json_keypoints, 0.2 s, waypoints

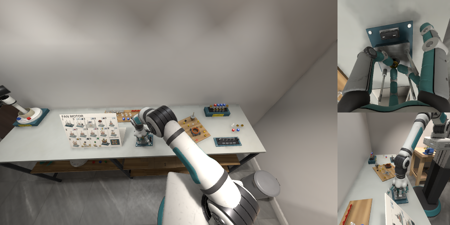R 481 474 897, 0 0 -100, -59 81 0, 16, tips 0 -16 131, 89 -29 145, 10 13 132, -10 13 132, -90 -29 145. Base. Camera 19 200 1808, 64 7 -76, 12 -99 0
{"arm": {"points": [480.8, 474.2, 1017.4, 491.6, 459.8, 897.4, 470.1, 488.9, 897.5], "thumb": [0.0, -15.6, 131.3], "index": [88.7, -28.7, 145.2], "middle": [9.7, 13.2, 131.5], "ring": [-9.6, 13.2, 131.6], "little": [-89.6, -29.4, 144.6]}, "base": [0.0, 0.0, 0.000]}

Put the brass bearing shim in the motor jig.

{"arm": {"points": [480.1, 474.7, 1010.7, 486.6, 466.2, 890.7, 473.8, 483.5, 890.7], "thumb": [0.0, -8.2, 125.8], "index": [88.7, -28.6, 145.3], "middle": [4.7, 6.4, 126.0], "ring": [-4.9, 6.9, 126.8], "little": [-89.4, -29.3, 144.7]}, "base": [-0.2, -0.1, 0.000]}
